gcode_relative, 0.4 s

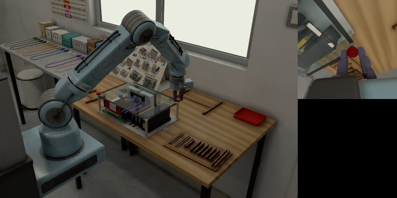R 599 -121 115, 0 0 -100, 92 -40 0, 22. Base. Camera -358 -864 742, 64 61 -46, 69 -72 0

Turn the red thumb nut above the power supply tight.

G91 G1 X7.5 Y4.2 Z-0.2 A-0.1 B0.5 C-48.7 S16.8
